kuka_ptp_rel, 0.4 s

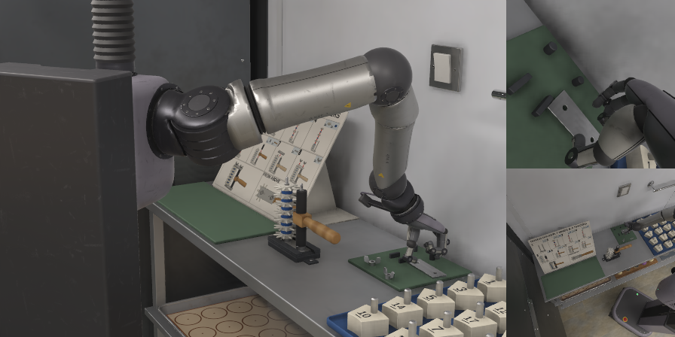R joints 126 55 8 99 48 39 -73, 478 -412 22, -6 -6 -100, 77 -64 0, 27, tips 13 12 91, 13 66 91, 5 37 62, -8 34 56. Torso joints 779. Base. Camera -939 -747 593, 86 44 -26, 45 -89 0

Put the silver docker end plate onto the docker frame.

PTP_REL {A1 -2.47, A2 -0.36, A3 1.01, A4 -0.85, A5 -1.46, A6 -0.32, A7 1.83}
GRIP(27.1)
